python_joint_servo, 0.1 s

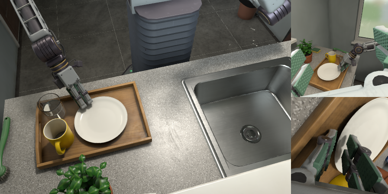R joints 49 104 -63 119 -76 40 -110, 499 -458 952, 48 29 -82, 71 41 57, 21. L joints 64 26 -31 139 -116 63 48, 370 -74 1376, 37 -93 -7, -87 -37 31, 112. Torso joints 336. Camera 1037 -338 1708, -54 13 -83, 25 97 -1
right.servo_j([0.847, 1.812, -1.104, 2.073, -1.330, 0.705, -1.926])
right.gripper.move(0.021)
left.servo_j([1.112, 0.462, -0.539, 2.433, -2.028, 1.098, 0.842])
left.gripper.move(0.112)
torso.move(0.336)

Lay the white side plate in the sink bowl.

right.servo_j([0.836, 1.784, -1.100, 2.062, -1.361, 0.699, -1.902])
